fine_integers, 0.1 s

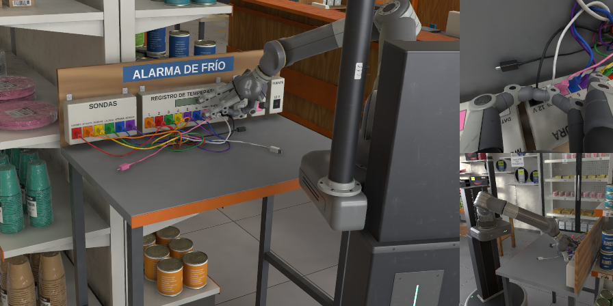R 757 224 56, 34 48 -81, -36 86 36, 0, tips 0 -16 157, 30 105 172, 0 2 155, -30 109 169. Camera -1175 636 687, 91 -20 -36, -20 -98 4
75716,22439,5569,-3850,26108,6157,0,0,-1561,15705,3034,10530,17207,0,158,15469,-3034,10937,16930

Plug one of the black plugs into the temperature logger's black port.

76751,22819,5563,-3848,26108,6157,31,0,718,14223,3034,10830,17007,0,-2561,13475,-3034,10637,17130
